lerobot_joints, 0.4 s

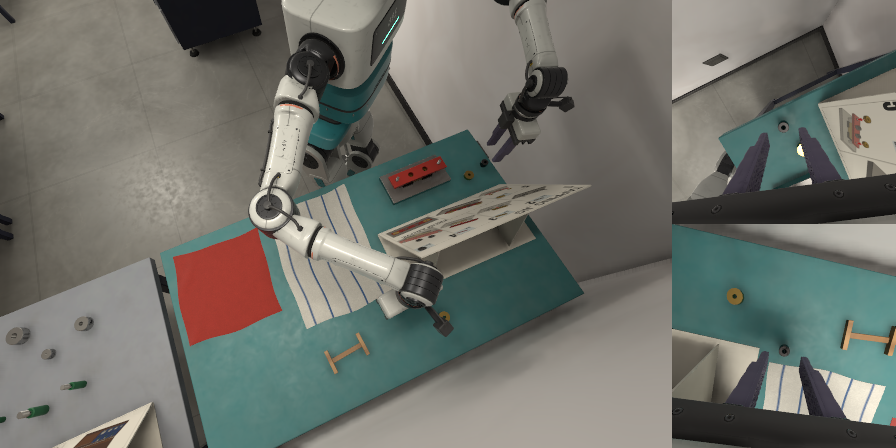R joints 71 75 -68 80 -95 92 -141, 445 -536 939, 0 0 -100, -58 -82 0, 48. L joints 93 5 -97 67 -85 84 -86, 523 -1 940, 0 0 -100, 55 -84 0, 46. Torso joints 389. Base. Camera 370 -685 1758, -18 30 -94, 89 46 -2
{"right_j1.pos": 70.9, "right_j2.pos": 75.0, "right_j3.pos": -68.4, "right_j4.pos": 79.7, "right_j5.pos": -95.3, "right_j6.pos": 92.4, "right_j7.pos": -141.0, "right_grip.pos": 37, "left_j1.pos": 92.6, "left_j2.pos": 5.5, "left_j3.pos": -97.3, "left_j4.pos": 66.9, "left_j5.pos": -84.8, "left_j6.pos": 84.3, "left_j7.pos": -85.7, "left_grip.pos": 36, "t1.pos": 389.1, "forward.pos": 0.0, "left.pos": 0.0, "turn_left.pos": 0.0}

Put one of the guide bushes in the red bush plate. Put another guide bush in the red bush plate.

{"right_j1.pos": 66.4, "right_j2.pos": 74.6, "right_j3.pos": -69.8, "right_j4.pos": 79.1, "right_j5.pos": -95.4, "right_j6.pos": 86.4, "right_j7.pos": -141.0, "right_grip.pos": 37, "left_j1.pos": 88.9, "left_j2.pos": 5.2, "left_j3.pos": -99.2, "left_j4.pos": 66.5, "left_j5.pos": -87.2, "left_j6.pos": 80.8, "left_j7.pos": -85.5, "left_grip.pos": 36, "t1.pos": 389.1, "forward.pos": 0.0, "left.pos": 0.0, "turn_left.pos": 0.0}
